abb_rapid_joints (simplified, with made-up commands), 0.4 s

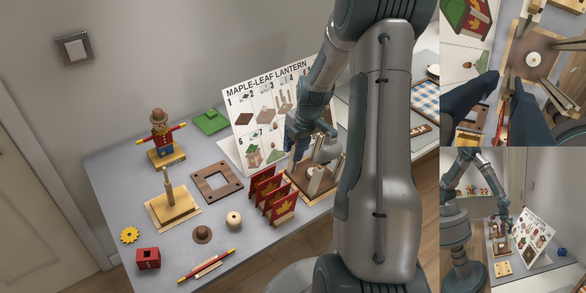R joints 42 41 110 0 29 -125, 417 -343 107, 0 0 -100, -99 12 0, 27. Torso joints 262. Base. Camera 39 240 852, 54 -41 -73, -61 -79 -1
MoveAbsJ [41.6,41.4,109.8,0.3,28.5,-125.3], v10, fine, tool0;
g_MoveTo 26.9;
Set_torso [262.1];
Set_base [0.0,0.0,0.0];

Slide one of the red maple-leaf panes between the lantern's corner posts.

MoveAbsJ [41.8,38.9,110.3,0.3,30.4,-125.4], v50, fine, tool0;
Set_base [0.1,0.2,0.0];
